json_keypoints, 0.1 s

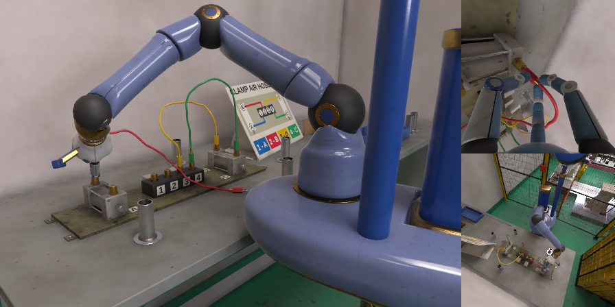R 633 164 137, 65 -43 -62, 52 -34 78, 15, tips 0 -23 147, 9 6 148, -11 6 148. Base. Camera -154 749 428, 51 -81 -29, -85 -53 -1
{"arm": {"points": [554.5, 215.5, 211.9, 623.9, 170.0, 123.5, 642.2, 158.2, 150.7], "thumb": [0.0, -22.9, 146.8], "index": [9.3, 5.6, 147.6], "middle": [-10.8, 6.5, 147.9]}, "base": [0.0, 0.0, 0.000]}

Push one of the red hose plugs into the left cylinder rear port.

{"arm": {"points": [554.7, 215.6, 209.2, 627.9, 167.6, 126.5, 638.4, 160.9, 142.1], "thumb": [0.0, -16.4, 144.8], "index": [1.8, 0.6, 143.1], "middle": [-1.9, 1.5, 143.3]}}
